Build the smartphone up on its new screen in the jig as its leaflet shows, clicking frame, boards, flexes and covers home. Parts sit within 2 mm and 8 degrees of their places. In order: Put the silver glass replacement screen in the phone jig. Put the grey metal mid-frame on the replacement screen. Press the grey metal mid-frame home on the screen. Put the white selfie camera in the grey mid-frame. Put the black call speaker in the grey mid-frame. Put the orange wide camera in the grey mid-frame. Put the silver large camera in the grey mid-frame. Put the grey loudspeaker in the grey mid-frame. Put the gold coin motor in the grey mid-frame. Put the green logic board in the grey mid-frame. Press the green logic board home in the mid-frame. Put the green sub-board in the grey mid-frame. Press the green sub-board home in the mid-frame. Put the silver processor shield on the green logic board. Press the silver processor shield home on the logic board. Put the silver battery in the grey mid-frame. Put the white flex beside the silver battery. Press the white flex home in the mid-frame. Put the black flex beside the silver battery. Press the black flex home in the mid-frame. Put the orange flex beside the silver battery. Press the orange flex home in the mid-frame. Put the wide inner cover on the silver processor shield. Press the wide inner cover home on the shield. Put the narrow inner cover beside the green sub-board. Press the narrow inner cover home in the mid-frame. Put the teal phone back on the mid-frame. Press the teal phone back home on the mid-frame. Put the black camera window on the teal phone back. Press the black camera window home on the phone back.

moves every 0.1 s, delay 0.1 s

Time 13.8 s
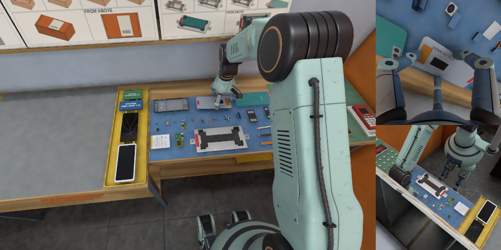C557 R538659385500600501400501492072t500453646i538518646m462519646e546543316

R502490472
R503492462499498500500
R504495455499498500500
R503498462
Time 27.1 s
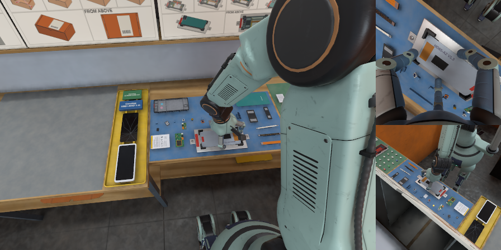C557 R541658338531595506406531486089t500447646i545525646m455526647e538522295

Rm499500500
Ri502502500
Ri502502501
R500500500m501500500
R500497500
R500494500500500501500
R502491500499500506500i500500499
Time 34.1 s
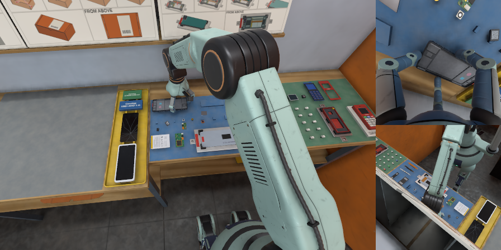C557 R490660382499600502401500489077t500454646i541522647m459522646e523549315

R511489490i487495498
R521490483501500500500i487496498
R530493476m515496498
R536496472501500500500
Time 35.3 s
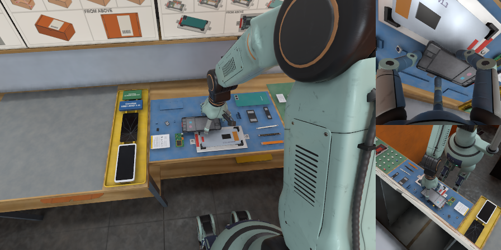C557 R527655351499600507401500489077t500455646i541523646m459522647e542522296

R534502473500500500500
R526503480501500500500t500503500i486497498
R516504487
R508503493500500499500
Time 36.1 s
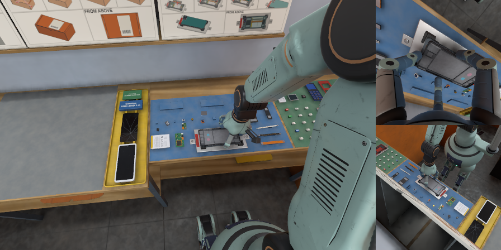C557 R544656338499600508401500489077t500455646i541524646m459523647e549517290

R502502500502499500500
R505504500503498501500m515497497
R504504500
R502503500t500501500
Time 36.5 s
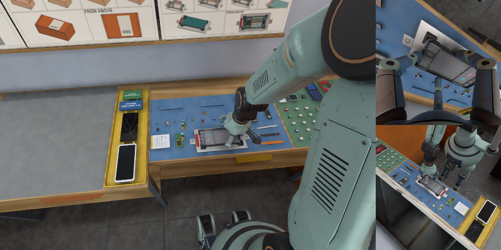C557 R544656338499600510401500488077t500455646i541524646m459523647e549517290

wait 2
Ri489498499m511497498
Ri496499500m504499500
Rt500499500i501501500m499501500
Rt500496500i503502500m497502500
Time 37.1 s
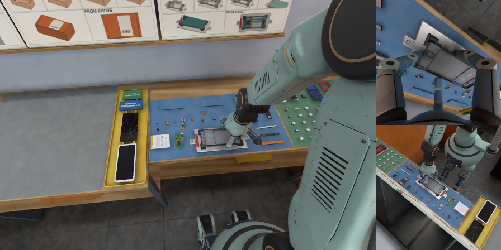C557 R545657338498599511401499487077t500455646i542524647m459523647e549518291

Rt500494500i504503500m495503500
Rt500488500i510506500m491506500
Rt500491500i506504500m494504500
hold
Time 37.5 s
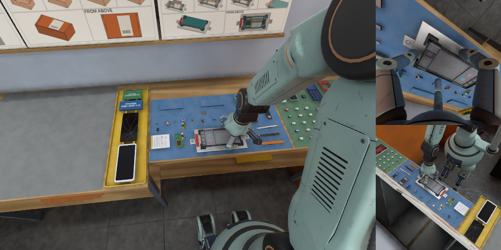C557 R545657338498599510401499487093t500446647i548528647m453527647e549518291

hold
hold
Ri500499500
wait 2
R500498500
R499497499
R492495496499500499500
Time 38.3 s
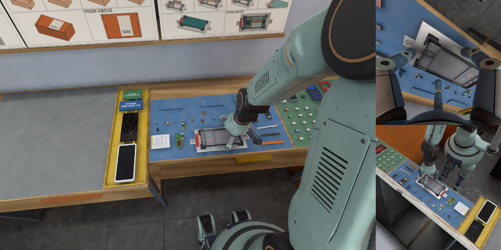C557 R545657338498599510401499487098t500443646i550528647m451528647e549518291

R483495492496500499500
R471496486492500499500
R464498482490500499500
R475499487
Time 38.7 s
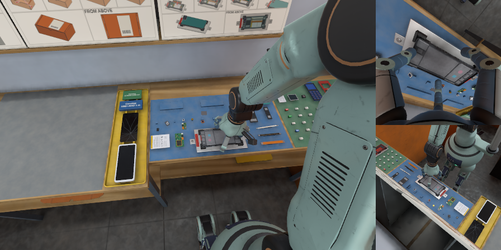C557 R538655335499600505401500487098t500443646i550528647m451528647e546517289

R491499495497500500500
hold
R500500500
R500501500
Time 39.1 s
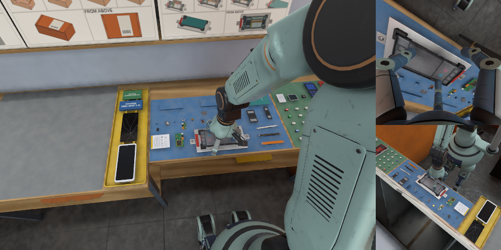C557 R531655331500600498401500488098t500443646i550528647m451528647e543517289

R500504500
R501507500
R501508500
R501507500
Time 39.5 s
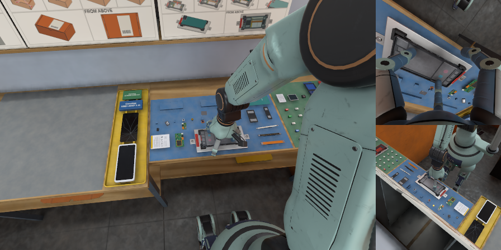C557 R532656331500600498401500487098t500443646i550528647m451528647e543518290

R500508500
R500512499
R500513499m499501501
R500514499
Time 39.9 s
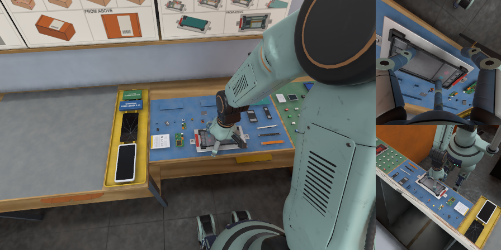C557 R532658331500600500401500487098t500443646i550528647m451528646e543519292

R500514500
R500513500m498501502
R500505500497499501500t500499501
R500496499t500499502
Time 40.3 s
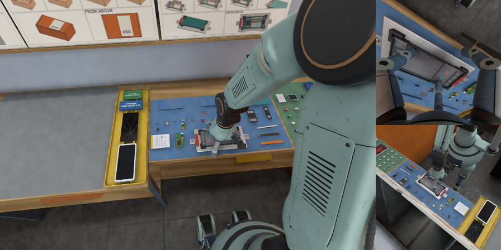C557 R532659332501600502401501488098t500443646i550528647m451529645e543519292

R500491500m498501502
R500487500
R500489500t500501499m501499500
R500492500499500500500
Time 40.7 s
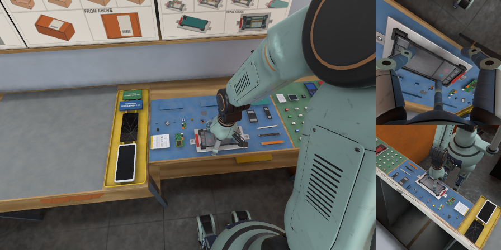C557 R532656331500600500401500487100t500442648i550528647m449530647e544517289

R500496500m501499499
hold
hold
hold
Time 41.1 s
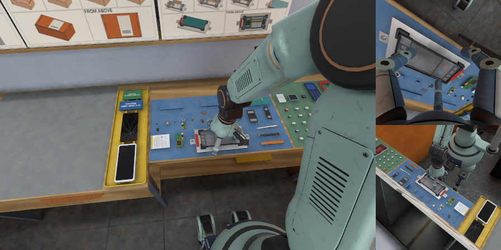C557 R532653331500600499401500487098t500443646i550528647m450528647e544516287

Rt500498500i501501500m499501500
Rt500492502i506504501m494504501
Rt500484502i514508501m486508501
Rt500480500i518511500m482511500
Rt500486499i515509499m485509499
Rt500489498
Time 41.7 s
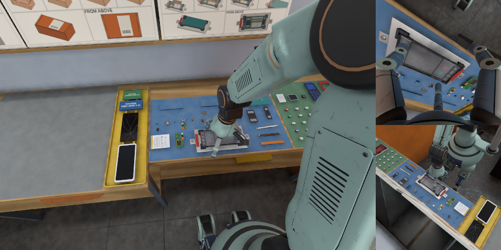C557 R532653331500600499401500487129t500427648i563536648m438536648e544516287

Rt500495499
Rt500498500
hold
R499500500t500513500i489494500m510494500
R498500501
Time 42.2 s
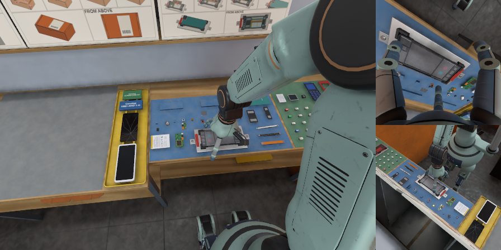C557 R532653331500600499401500487142t500417647i571541647m429541647e544516287

R496500503t500510499i491495499m509495499
R494500505t500506499i492495499m508495499
R493500506t500506500i490494500m510494500
R492500507t500506500i490494500m510494500
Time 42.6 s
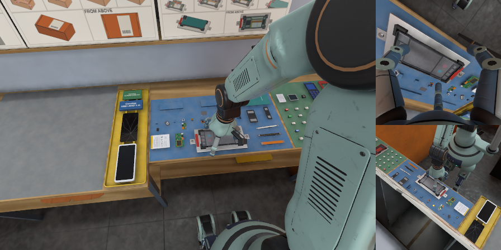C557 R530653332500600499401500487120t500431647i559534647m441534647e543516288

R491500507t500506500i489494500m511494500
R491500507t500507500i490494500m510494500
R492500507t500508500i490494500m510494500
R492500506t500508500i490494497m510494497
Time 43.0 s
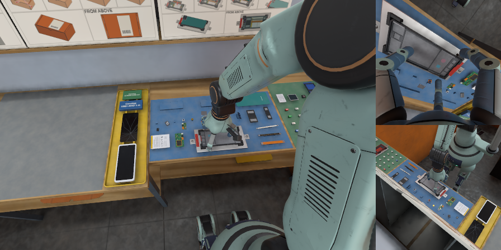C557 R526653335500600499401500487095t500439647i546527647m454527647e542518290

R492500507t500509500i490494493m510494493
R492500507t500509500i489494488m510494489
R492500507t500509499i489494489m511494489
R491500507t500512493i490494493m510494493
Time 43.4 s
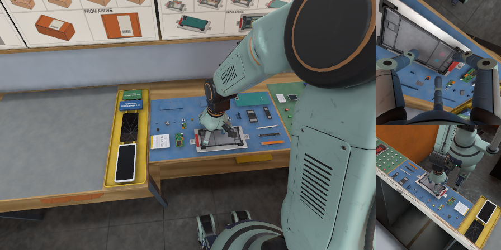C557 R523653338500600498401500487067t500450647i532519640m467519640e540519291

R491500507500499500500t500512490i491494497m510494496
R492500507t500513488i490494499m508495499
R492500507t500511492i490494499m510494499
R492500507t500508496i495498500m505498500
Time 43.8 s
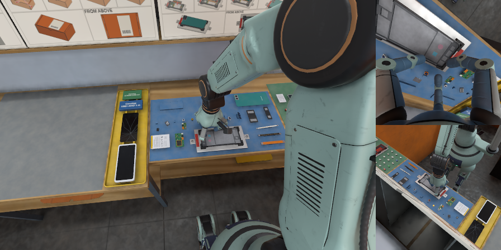C557 R519653341500600498401500486039t500466637i521512633m479512633e538520293

R491500506t500506499i496498500m505498500
R492500506t500505500m503498500
R492500507t500505500
R492500507t500507500m501499500
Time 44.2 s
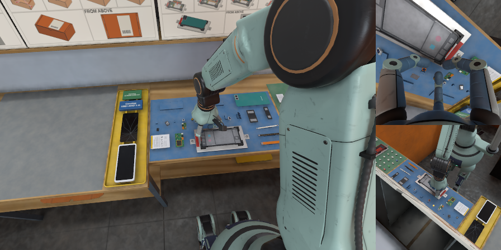C557 R516653344500600498401500486023t500475633i515509633m485509633e537522294

R491500507t500506500
R491500507t500506500
R491500507t500501498i497498498m503498498
R492500507t500504497i492495495m508496495
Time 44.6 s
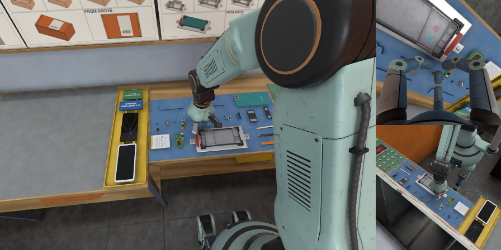C557 R512653347500600498401500486017t500482633i514508633m486508633e535524296

R492500507t500501500i501500500m500501500
R492500506i502501502m497502502
R492500507
R491500507i502501501m498501501
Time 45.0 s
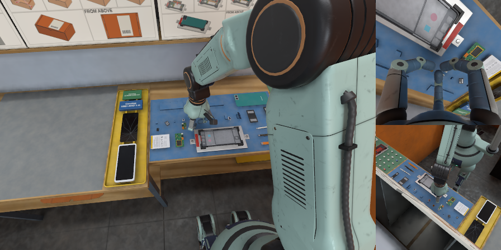C557 R508653350500600498401500486012t500484632i512507631m489507631e533525298

R491500507
R492500507
R492500507
R492500507
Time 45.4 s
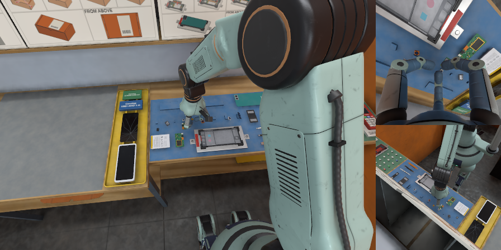C557 R505653353500600498401500486015t500484633i513507633m487508633e531527299

R492500507500499500500
R491500506
R491500506
R492500507
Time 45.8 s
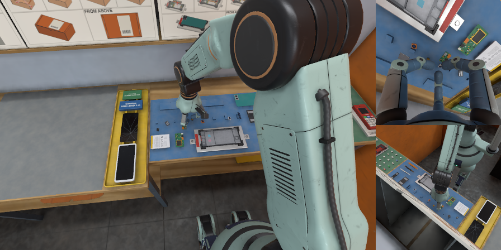C557 R501653356500600498401500485015t500484633i514508633m487508633e530529301

R492500507
R492500507
R492501507
R493502506
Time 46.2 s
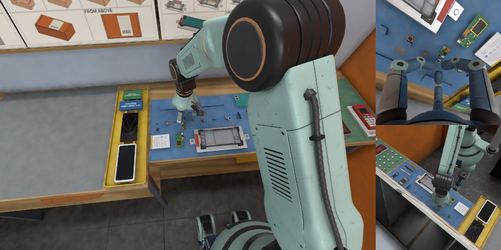C557 R497653359500600498401500485015t500484633i514508633m487508633e528531302

R495503504
R497506502
R498505501
hold
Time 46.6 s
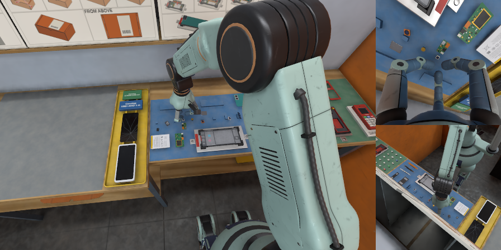C557 R495655360500600498401500485015t500484633i514508633m487508633e526534304

R500500500
hold
hold
R501502500
R501505500
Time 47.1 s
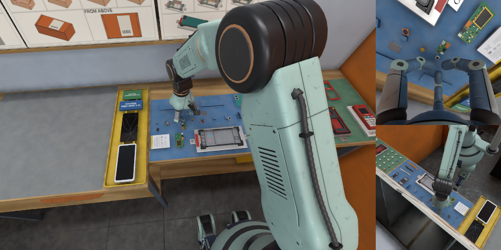C557 R495655361500600498401500485015t500484633i514508633m487508633e526534304

R501510500
R501514500
R501514500
R501511500
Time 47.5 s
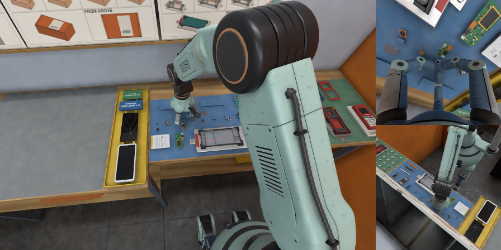C557 R495660360500600498401500485015t500484633i514508633m487508633e526536306

R501508500
R500506500
R500504500
R500503500
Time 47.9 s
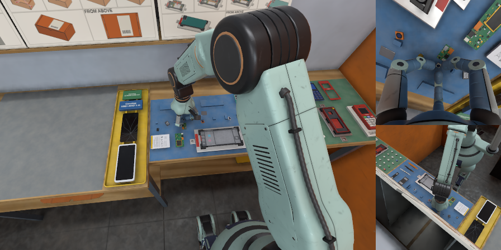C557 R496663361500600498401500485015t500484633i514508633m487508633e525538307

hold
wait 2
Rt500505500i496498500m504497500
hold
Rt500505500i496498500m504497500
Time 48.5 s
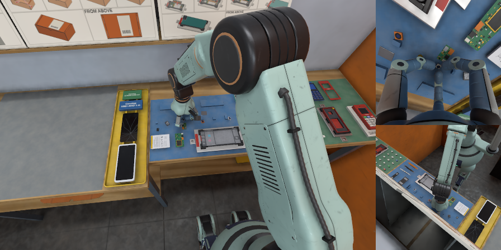C557 R496664361500600498401500485014t500485633i513507633m487508633e525538308

Rt500505500i496498500m504498500
Rt500505500i496498500m504498500
Rt500500499i499499499m501499499
Rt500502497i496497496m504497496
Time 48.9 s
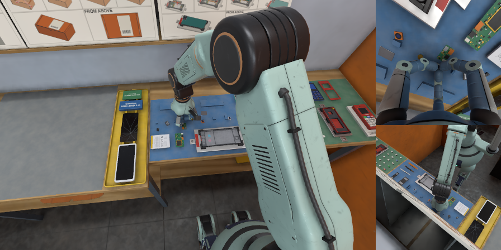C557 R496664361500600499401500485005t500491634i510506634m491505634e525538308

hold
hold
Ri496498497m504498497
hold
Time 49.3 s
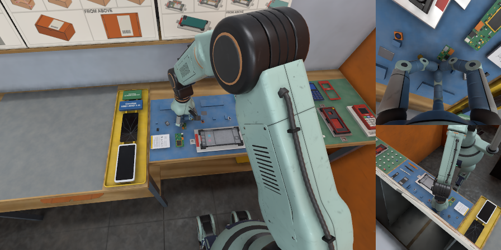C557 R496664361500600498401500485005t500490633i510505633m490505633e525538308

hold
R501495498
R504490493
R512486482
R520486472500501500500
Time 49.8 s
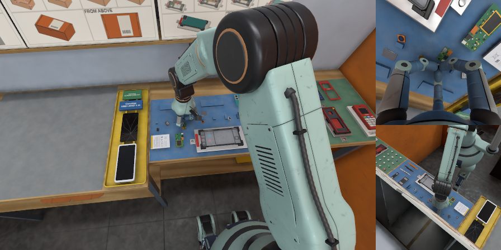C557 R497661358500600499401500485005t500490633i510505633m490505633e526536306

R527491463500502500500
R530497458
R531500456500501500500
R528501459500502500500
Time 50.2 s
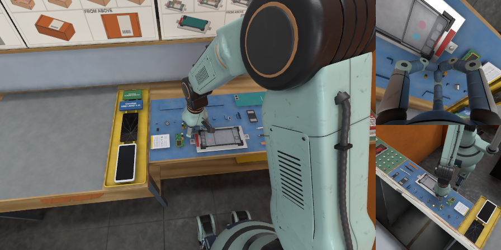C557 R509658342500600499401500487005t500490633i510505633m491505633e532526297

R521503469
R514504480
R507503491
hold
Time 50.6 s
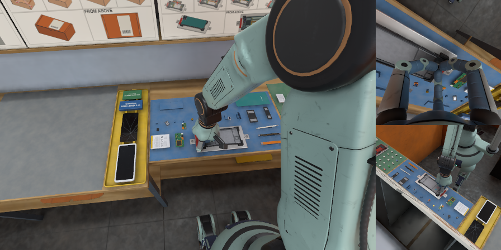C557 R517659330499600500401499489005t500490633i510505633m491505633e536520292

hold
R499500500499501500500
hold
hold
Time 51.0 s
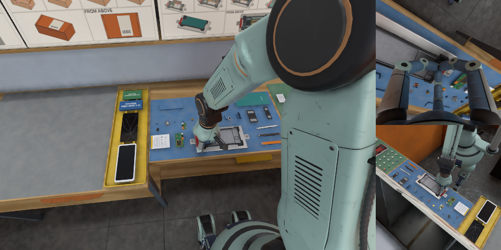C557 R517659330499600499401499490005t500490633i510505633m491505633e536520292

R500502501
R500503501
R500503501
R500503501
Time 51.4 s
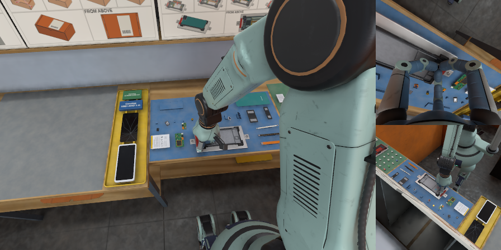C557 R517659330499600499401499490005t500490633i510505633m491505633e536521292

hold
hold
Rt500502499i496499498m504499498
Rt500501499i499500499m501500499
Rt500499500i501501500m499501500
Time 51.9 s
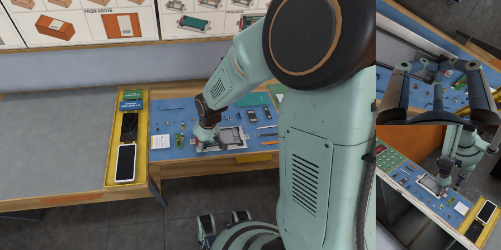C557 R517660331499600499401499490005t500490633i510505633m491505633e536521293

Rt500498500i502501500m498501500
hold
hold
Rt500499500
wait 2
R500498500
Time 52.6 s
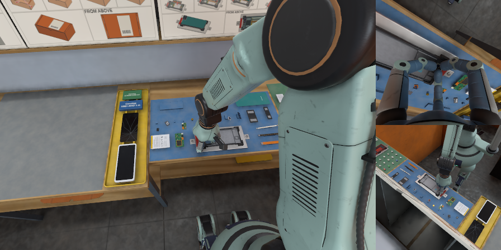C557 R517660331499600499401499490009t500487633i511506633m489506633e536521293

R500495500i501501501m499501501
R500491500i500501500m499501500
R500489500i499500500
R500491500m500500499
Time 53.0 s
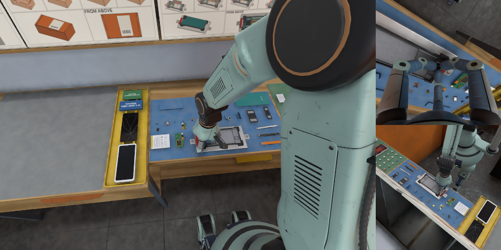C557 R517658331499600499401499490010t500487633i512507633m488506633e537520291

R500494500m501500500
hold
hold
hold
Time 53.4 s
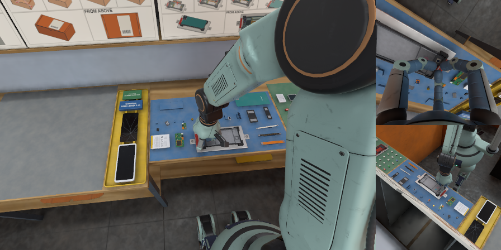C557 R517655331499600499401499490009t500487633i511506633m489507633e537518289

R493500502500504499500t500498500i502501500m498501500
R485500505500507499500
R474500510500510500500
R465500514500512500500
